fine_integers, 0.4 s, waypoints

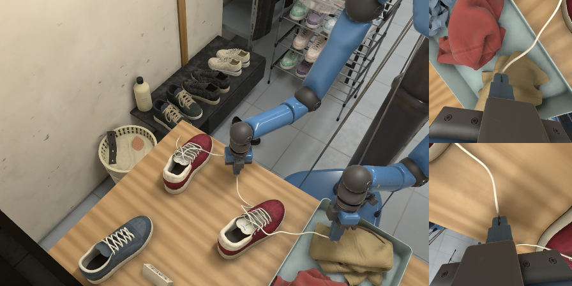R 540 -200 863, 0 0 -100, 86 -52 0, 2. L 478 205 965, 26 24 -93, -47 -82 -34, 1. Base. Camera 1045 342 2039, -35 -47 -81, -82 57 2
53994,-19958,86315,27312,15449,52,185,47804,20491,96529,-27174,7485,-2783,132,0,0,0

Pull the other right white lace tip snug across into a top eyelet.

52668,-19760,81715,27768,14670,-19,1585,49110,17130,96529,-30067,-2007,-4092,0,-3,-2,0
